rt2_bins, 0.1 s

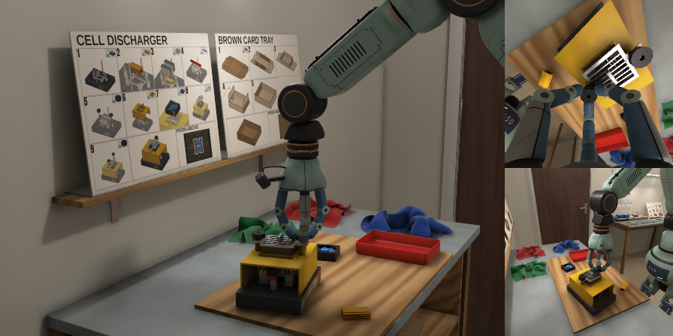R 495 32 140, 0 0 -100, 55 -83 0, 20, tips 0 -18 146, 15 9 146, -16 9 146. Base. Camera -24 1043 495, 52 -83 -20, -85 -53 -1

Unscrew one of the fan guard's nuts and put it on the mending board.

0 128 128 128 129 127 173 245 128 128 128 128 128 128 128 128 128 128 128 128
